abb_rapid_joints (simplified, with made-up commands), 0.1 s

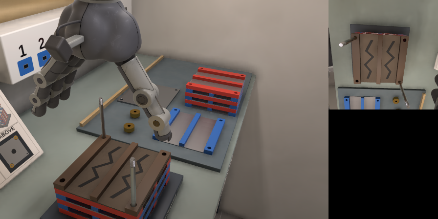R joints 3 28 41 94 -43 75 9, 562 263 221, 4 1 -100, 97 24 4, 152, tips 0 -102 170, 30 99 173, 0 98 173, -30 99 173. Torso joints 764. Base. Camera 270 530 462, 47 -72 -51, -82 -57 4
MoveAbsJ [3.0,28.1,41.4,94.0,-42.6,74.8,9.0], v10, fine, tool0;
g_MoveTo 152.3;
Set_thumb [0.0,-101.8,170.5];
Set_index [30.3,99.2,172.9];
Set_middle [0.0,98.4,173.5];
Set_ring [-30.3,98.8,173.4];
Set_torso [763.8];
Set_base [0.0,0.0,0.0];

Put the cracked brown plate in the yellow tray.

MoveAbsJ [3.2,28.3,41.3,94.6,-42.5,73.9,9.2], v30, fine, tool0;
Set_thumb [0.0,-101.6,170.6];
Set_index [30.3,99.2,172.8];
Set_middle [0.0,98.4,172.9];
Set_ring [-30.3,99.3,172.6];
